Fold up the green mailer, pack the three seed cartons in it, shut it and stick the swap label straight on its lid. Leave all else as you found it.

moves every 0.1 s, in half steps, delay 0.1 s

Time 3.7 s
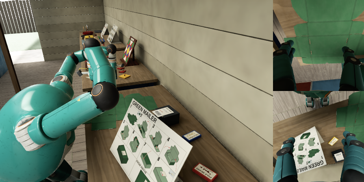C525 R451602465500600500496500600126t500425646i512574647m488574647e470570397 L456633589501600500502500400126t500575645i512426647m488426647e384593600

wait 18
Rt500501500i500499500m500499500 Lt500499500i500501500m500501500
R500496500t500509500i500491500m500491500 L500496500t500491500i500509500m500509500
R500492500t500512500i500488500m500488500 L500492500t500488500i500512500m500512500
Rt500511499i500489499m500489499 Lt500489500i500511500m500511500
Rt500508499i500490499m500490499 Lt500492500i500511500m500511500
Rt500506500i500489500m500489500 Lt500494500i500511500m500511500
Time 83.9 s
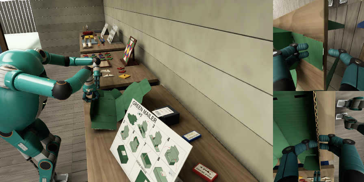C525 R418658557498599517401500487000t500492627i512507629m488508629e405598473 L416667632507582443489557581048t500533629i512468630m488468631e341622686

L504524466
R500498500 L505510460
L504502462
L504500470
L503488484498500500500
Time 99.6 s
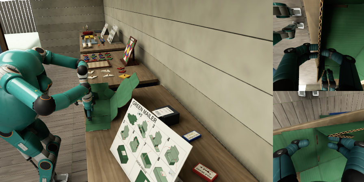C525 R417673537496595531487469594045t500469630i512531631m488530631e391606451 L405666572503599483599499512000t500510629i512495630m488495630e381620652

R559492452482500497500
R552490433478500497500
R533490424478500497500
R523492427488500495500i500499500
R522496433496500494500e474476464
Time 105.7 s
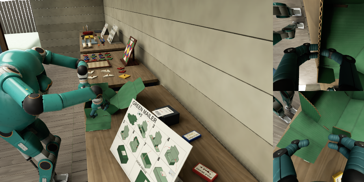C525 R437659521490583555573469560045t500469630i512531631m488531631e385599442 L405666572503599483599499512000t500510629i512495630m488495630e381620652

R512510477534546564500
R514516475534538562500
R511512483522522537500
R504504494507508512500
hold
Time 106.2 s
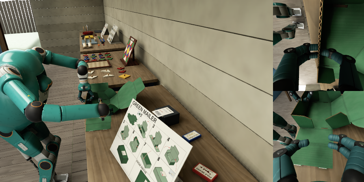C525 R439661516478558578596500527045t500469630i512531631m488531631e384609444 L405666572503599483599499512000t500510629i512495630m488495630e381620652

hold
R500502500
Rt500491505i500509506m500509506
Rt500469509i500532511m500532511
Rt500448503i500556504m500556504
Rt500444492i500558492m500558492
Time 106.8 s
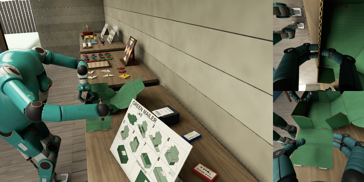C525 R439661516478559578596500527085t500449638i512552641m488552641e384609443 L405666572503599483599499512000t500510629i512495630m488495630e381620652

Ri500537488m500537488
Rt500480491i500517491m500518490
Rt500491494i500507495m500507495
Rt500496497
R504504502
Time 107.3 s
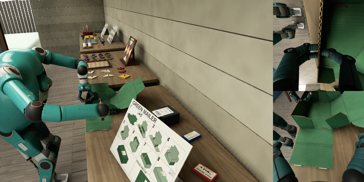C525 R439661516478559578596500527126t500399626i512601629m488602629e384609443 L405666572503599483599499512000t500510629i512495630m488495630e381620652

R521526513502498500500e520514527
R538548529504498500500e536532556
R539552545508496503500e540542571
R529542554514496505500e535542574
R518532565526498508500e527548578
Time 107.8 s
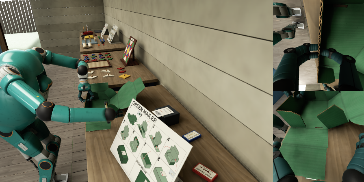C525 R445669522476556580596500529126t500398626i512602629m488602629e390615454 L405666572503599483599499512000t500510629i512495630m488495630e381620652

R513520571536500508500
R504512568539500511500
R494502556533500510500
R480498531e484530505
R465494508500502500500e466520444
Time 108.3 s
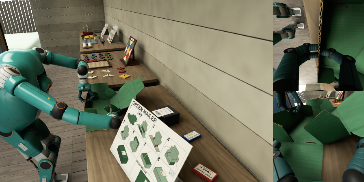C525 R446673541471526592595500530126t500398626i512602629m488602629e396627475 L405666572503598483599499512000t500510629i512495630m488495630e381620652

R456492493494504498500e457510419
R450492495494504498500e457504423
R444496496496504500500e456502429
R444498498496506500500
R463500510498516500500
